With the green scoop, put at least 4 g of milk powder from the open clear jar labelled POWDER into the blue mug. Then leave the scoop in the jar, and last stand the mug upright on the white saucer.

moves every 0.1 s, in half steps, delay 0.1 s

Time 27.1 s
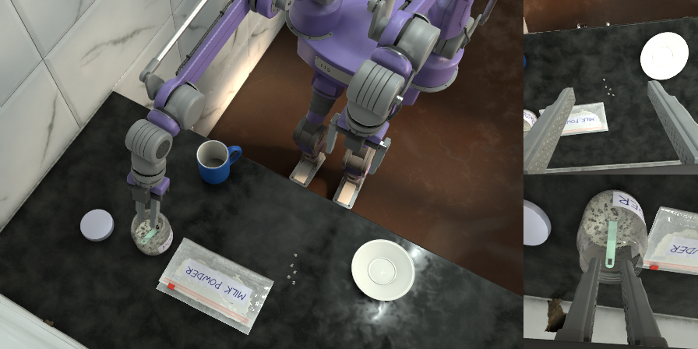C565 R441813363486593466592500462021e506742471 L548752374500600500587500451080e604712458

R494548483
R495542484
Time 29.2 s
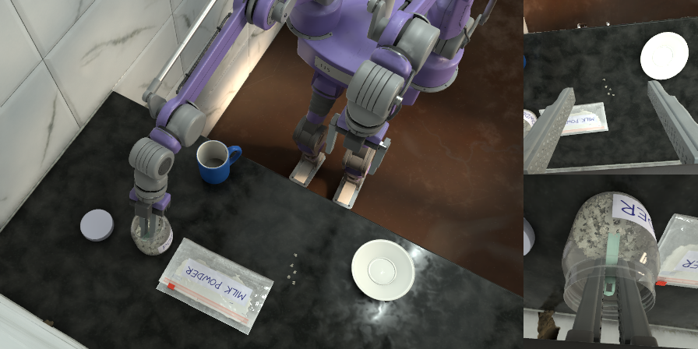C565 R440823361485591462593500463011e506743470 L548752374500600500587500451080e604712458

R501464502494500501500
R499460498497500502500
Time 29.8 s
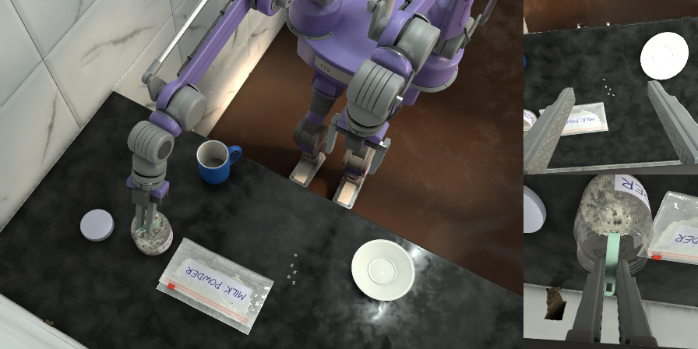C565 R440808360483589457593500463011e507739472 L548752374500600500587500451080e604712458

R508448502500494500500
R520460516502488499500
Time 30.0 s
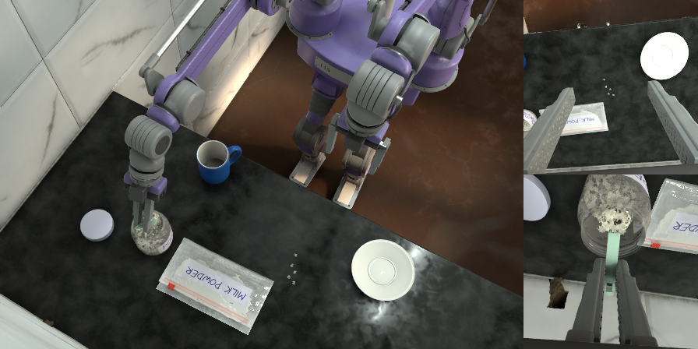C565 R440802359483589457593500463011e508738473 L548752374500600500587500451080e604712458

R534474531506480499500
R547486541508474497500
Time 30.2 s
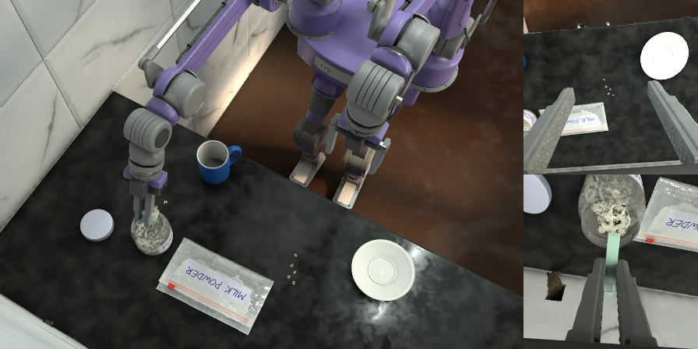C565 R442798361486589457595500469011e509734476 L548752374500600500587500451080e604712458

R554494549510470496500
R559500553511466498500
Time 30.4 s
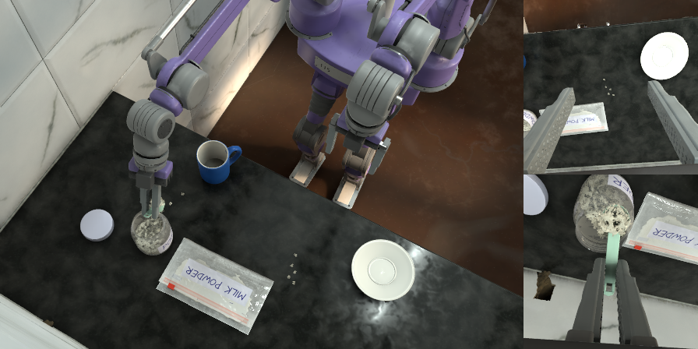C565 R448797366491591459598500479011e512730480 L548752374500600500587500451080e604712458

R560502554509466499500
R561504556508466497500
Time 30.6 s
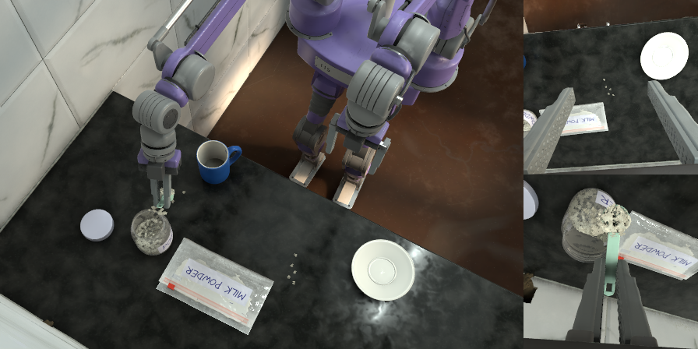C565 R455797372496592461600501492011e515725484 L548752374500600500587500451080e604712458

R560504559506464499500
R559504560504466500500
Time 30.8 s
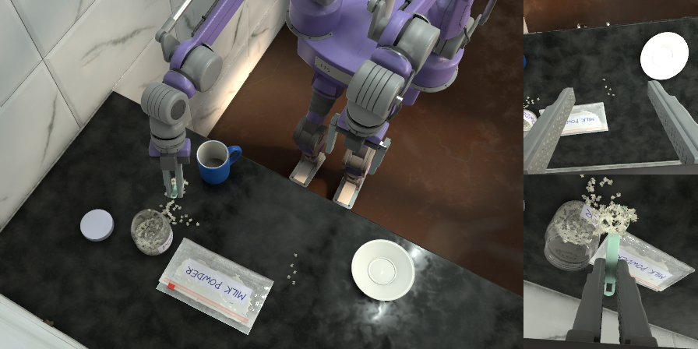C565 R461797379502593463600500505011e518721488 L548752374500600500587500451080e604712458

R559506560502466499500
R559506560500466500500
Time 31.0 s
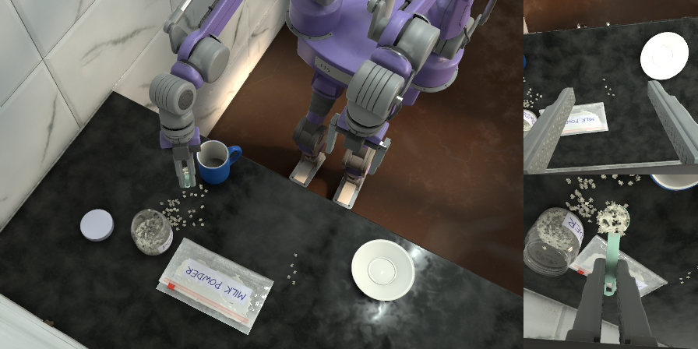C565 R466798384505593464599500515011e520719491 L548752374500600500587500451080e604712458

R557504557500468500500
R552504553502470499500
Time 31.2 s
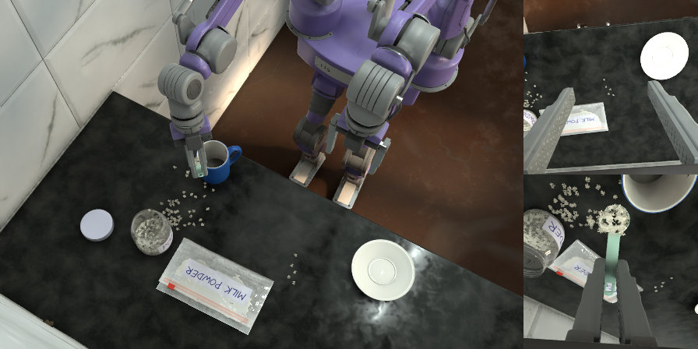C565 R474798392511593465595501531011e525714498 L548752374500600500587500451080e604712458

R538504538502478499500
R522502524502488499500
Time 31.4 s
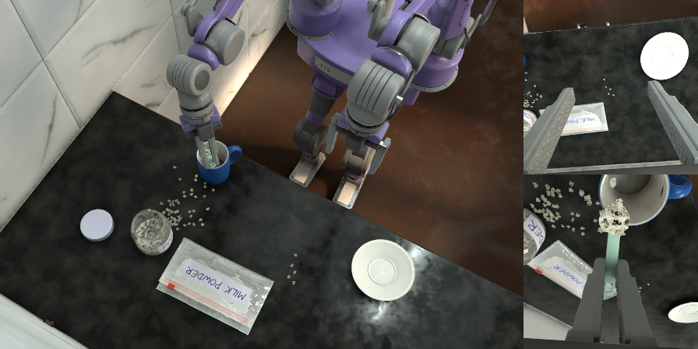C565 R480799397514593467591500541011e527712501 L548752374500600500587500451080e604712458

R509500511502494499500
hold
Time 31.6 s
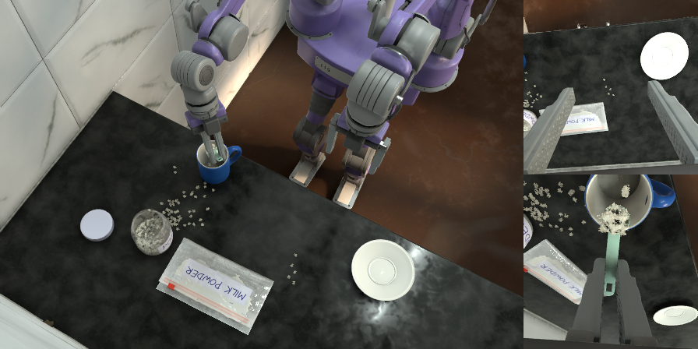C565 R482799400516593468590500544011e527712502 L548752374500600500587500451080e604712458

hold
hold
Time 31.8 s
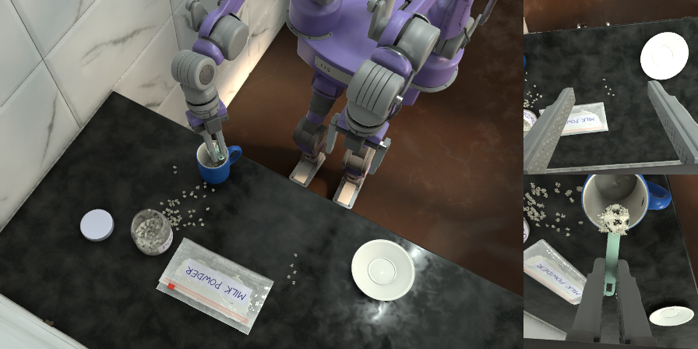C565 R482799400516594468589500545011e527712502 L548752374500600500587500451080e604712458

R500500500
hold
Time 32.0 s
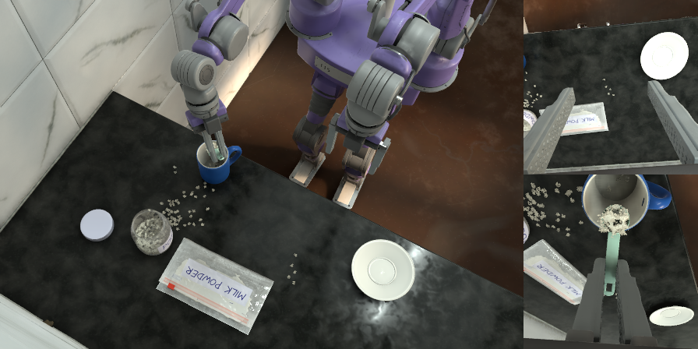C565 R482799400516594468590500545011e527712502 L548752374500600500587500451080e604712458

hold
R498500501491500496500
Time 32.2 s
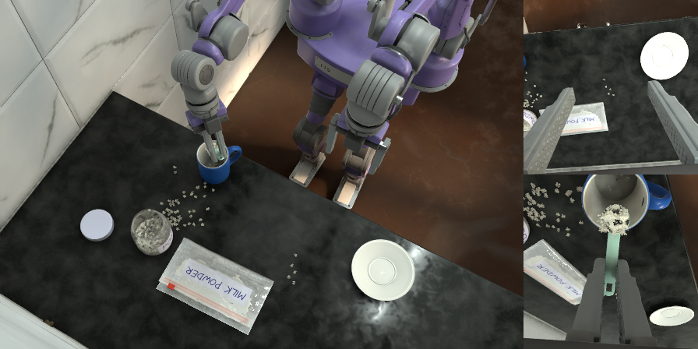C565 R482799400516594468590500545011e527712502 L548752374500600500587500451080e604712458

R498502504480500491500
R496502509468500482500
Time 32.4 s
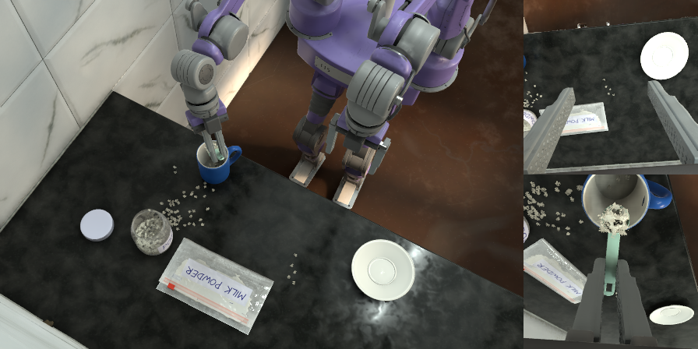C565 R482799400518592464590500545011e527711504 L548752374500600500587500451080e604712458

R495500510457500477500
R492498514452500476500
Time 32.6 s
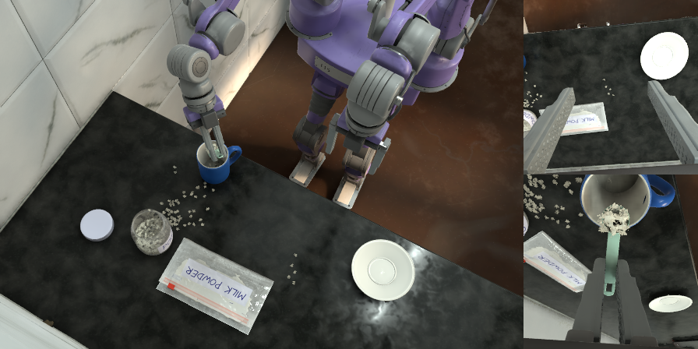C565 R481799401524584452590500545011e527711506 L549752374500600500587500451080e604712458

R492498517452500476500
R492496517452500476500
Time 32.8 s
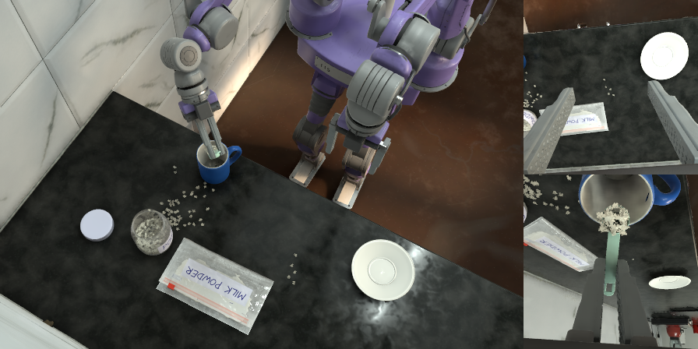C565 R480799402531571437590500544011e525711507 L548752374500600500587500451080e604712458

R492494517452500476500
R490494518452500476500
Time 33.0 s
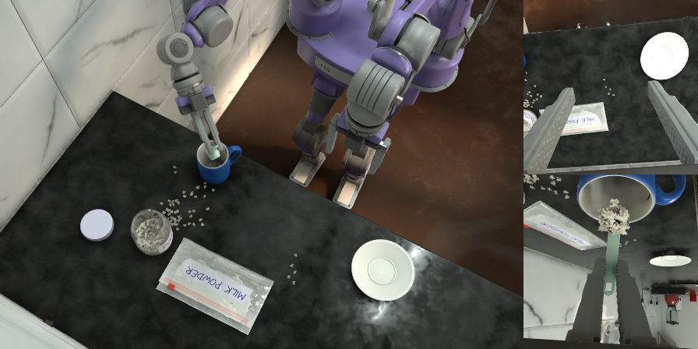C565 R479799404537555425590500544011e520712506 L548752374500600500587500451080e604712458

R490494518451500474500
R491492520451500474500
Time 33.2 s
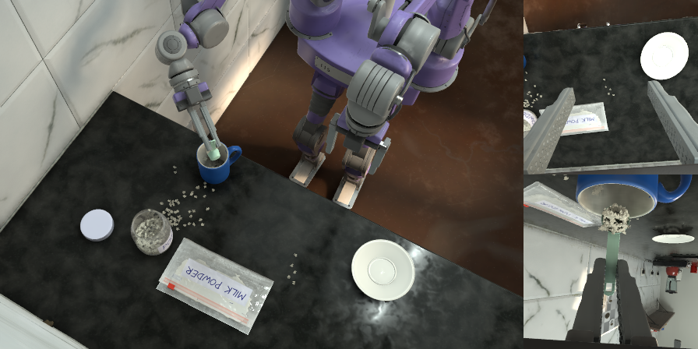C565 R479798406540542418590500544011e517714505 L548752374500600500587500451080e604712458

R489490521452498476500
R488490519450498477500
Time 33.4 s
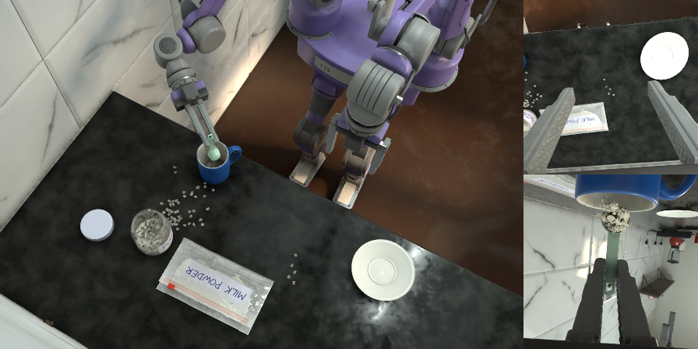C565 R477797409543516411590500544011e506721500 L548752374500600500587500451080e604712458

R490488518452500476500
R491488520452500476500
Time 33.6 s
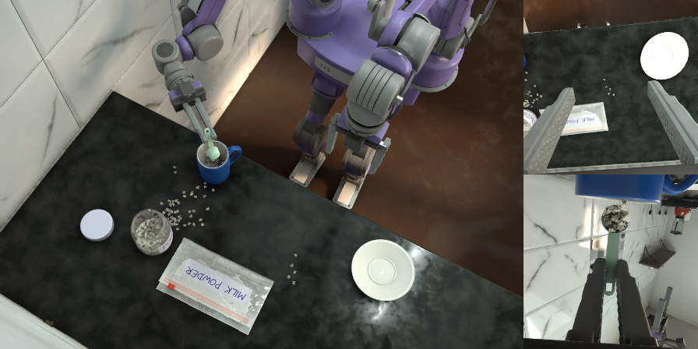C565 R476796411544501410590500544011e501724498 L548752374500600500587500451080e604712458

R491488520456500478500
R492492514469500484500
